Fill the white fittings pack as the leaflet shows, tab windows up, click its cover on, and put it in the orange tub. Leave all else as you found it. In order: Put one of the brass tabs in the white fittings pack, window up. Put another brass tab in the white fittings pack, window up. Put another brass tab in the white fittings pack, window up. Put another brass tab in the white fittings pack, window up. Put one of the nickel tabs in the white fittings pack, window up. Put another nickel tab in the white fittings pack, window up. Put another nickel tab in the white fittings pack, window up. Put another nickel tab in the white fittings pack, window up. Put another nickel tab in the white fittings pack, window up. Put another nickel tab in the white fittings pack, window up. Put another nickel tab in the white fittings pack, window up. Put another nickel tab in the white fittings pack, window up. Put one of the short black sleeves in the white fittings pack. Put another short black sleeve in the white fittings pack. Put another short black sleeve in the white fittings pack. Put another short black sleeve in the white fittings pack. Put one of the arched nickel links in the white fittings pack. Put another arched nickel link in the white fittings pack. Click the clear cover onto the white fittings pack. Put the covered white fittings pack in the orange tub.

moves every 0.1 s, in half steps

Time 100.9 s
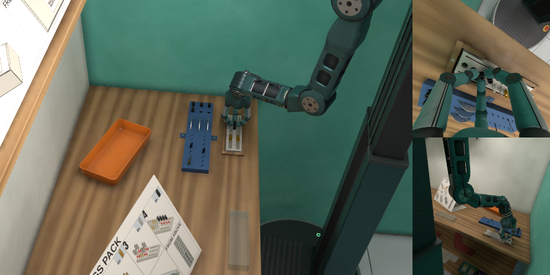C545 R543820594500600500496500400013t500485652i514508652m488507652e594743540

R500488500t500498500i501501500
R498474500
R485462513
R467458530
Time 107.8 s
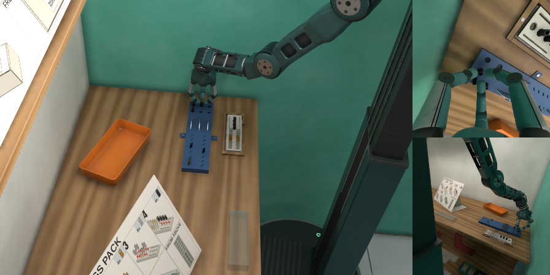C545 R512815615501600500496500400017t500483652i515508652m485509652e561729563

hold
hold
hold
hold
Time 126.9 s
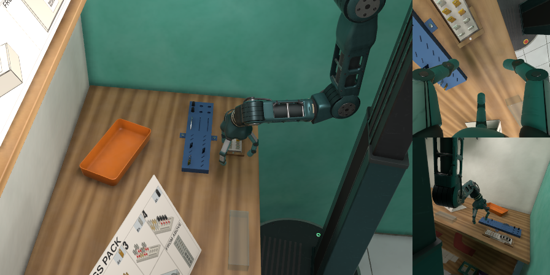C545 R538805538499600502546502411094t500444652i548527653m452528653e610743539

R502502378
R500502378
R500504378
R500504378
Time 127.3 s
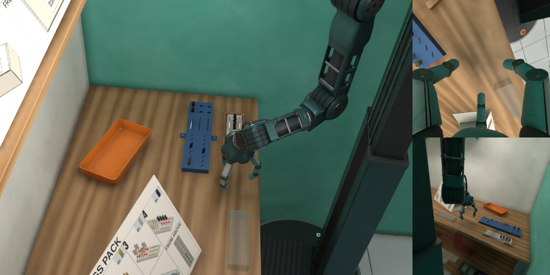C545 R538806513499600501546502411094t500444652i548528653m452528653e600744536

R502504378
R502504378
R500506380
R500508380
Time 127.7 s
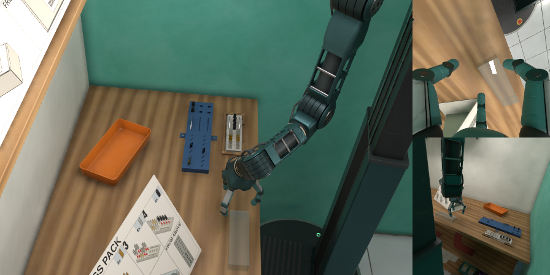C545 R539807489499600501546501411094t500444652i548528653m452528653e589742523

R500510386
R502518410
R501524438
R503528470
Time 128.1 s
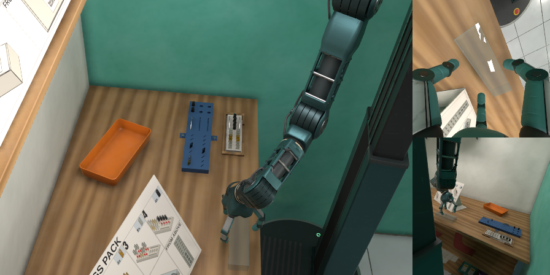C545 R539810470500600501546501411094t500444652i548528653m452528653e582737508

R502524492
R500516502
hold
hold
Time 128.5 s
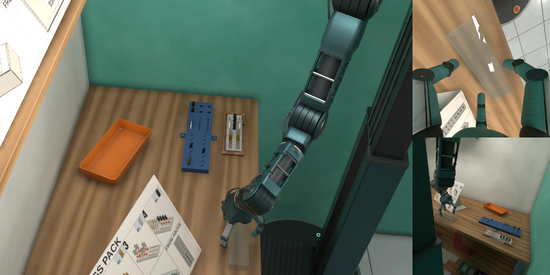C545 R539814469500600500546500411094t500444652i548528653m452528653e581736506

hold
R500508500
R500518500
R500524500
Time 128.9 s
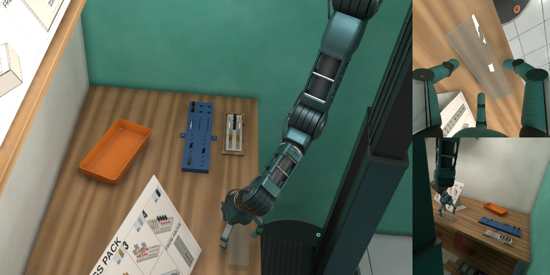C545 R539815469500600500546500411094t500444652i548528653m452528653e580735505

R500524498
R500524500
R500520500t500503500i498499500m502499500
R500514500t500508500i493496500m507496500
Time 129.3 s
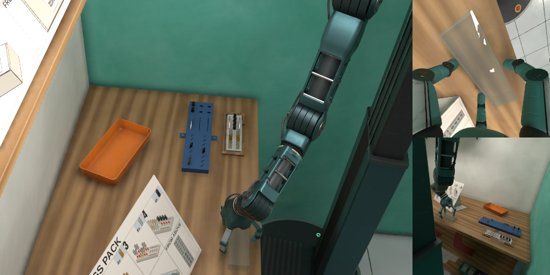C545 R539820468500600500546500411094t500445652i548527653m452528653e579734503

Rt500512500i490494500m510494500
Rt500512500i490494500m510494500
R500500500t500503500i496498500m504498500
Rt500514497i479488495m518489495
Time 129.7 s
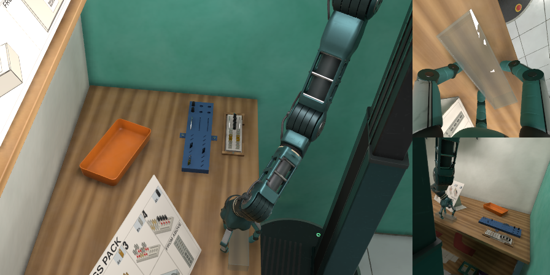C545 R539821468500600500546500411077t500454653i542524653m460523653e579734502

Rt500526492i464479486m533481487
R500496500t500533488i457475479m540477480
R500490500t500527490i457475481m533481484
R500480502t500516494i459476484m522488490
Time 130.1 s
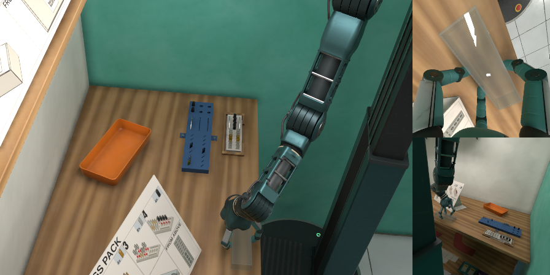C545 R539820468500600500546500411057t500471648i547527652m476514648e579734503

R500472502t500505499i463479489m511494496
R500462500t500501500i469482492m506497498
R500456500t500498501i473484494m502499500
R500456500t500497501i476486496m500500501
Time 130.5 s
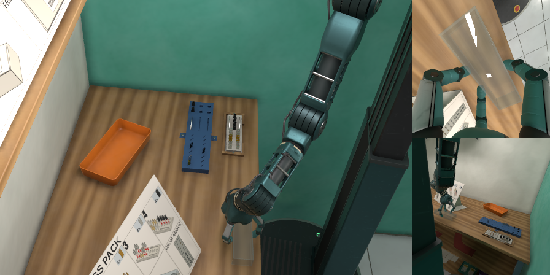C545 R539813469500600500546500411059t500469649i547527652m475514649e581736506

R500464500t500496501i478487496m498501501
R500480500t500495501i479488497m498501501
Ri480488497m498501501
Rt500499500i479488496
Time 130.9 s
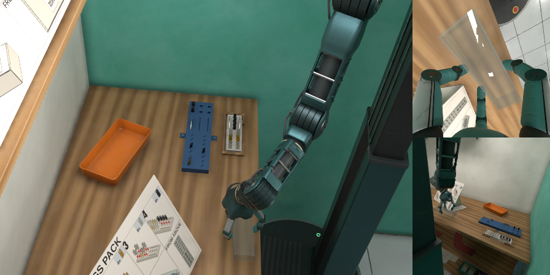C545 R539808468500600500546500411064t500463651i545526653m472516650e582737507

Rt500505498i474485494m507496497
R500498502t500508498i472484493m510494496
R501494512
R499492528i473484493
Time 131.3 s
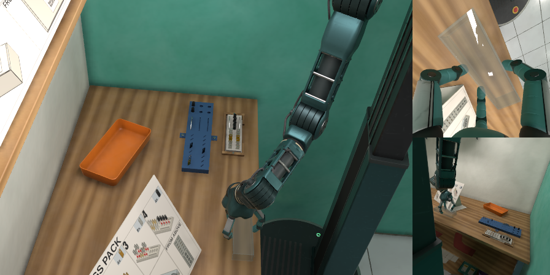C545 R539808469500600500546500411063t500464650i545526652m472516650e582737508

R499490554500502498500
R500490578
R499492598
R499494610
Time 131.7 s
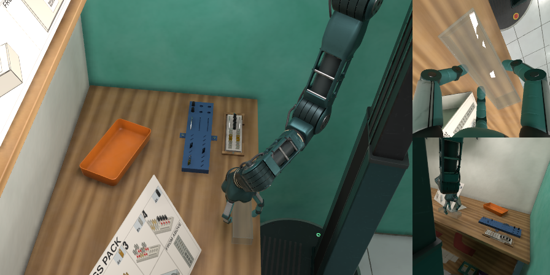C545 R539806484501600500546500411063t500464650i545526652m472516650e587741519

R500494614
R500496614
R500498614502502500500
R500498616
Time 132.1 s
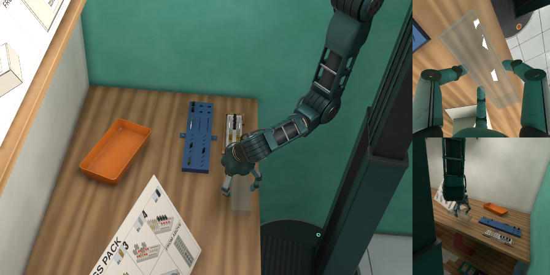C545 R538805507501600500545499411063t500464650i545526652m472516650e597743533

R498498616
R498500614
R498500614
R500502614
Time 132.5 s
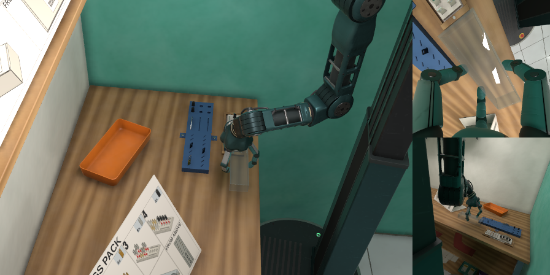C545 R538805531502600500545499411063t500464650i545526652m472516650e607743539

R500502616
R498504616
R498504614502502500500
R498506614
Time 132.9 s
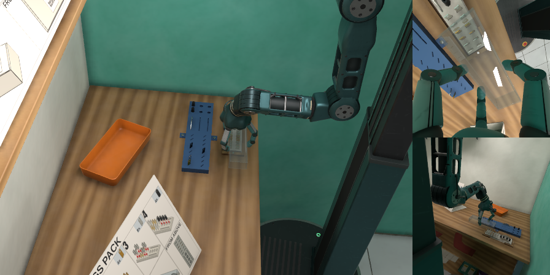C545 R538805554502600500544499410063t500464650i545526652m472516650e611743535

R496506616
R496508614
R497512606
R498516588504502500500
